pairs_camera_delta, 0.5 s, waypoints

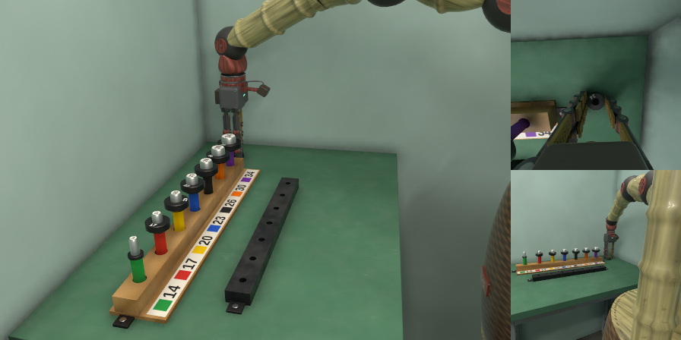R -50 -55 1246, 3 91 41, 26 -40 88, 36. Camera 1268, -3 -92 -40

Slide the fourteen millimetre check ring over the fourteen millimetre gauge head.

position x=-8 y=-60 z=-51 rotation rx=+0.0 ry=-0.1 rz=+0.2 grip=-6
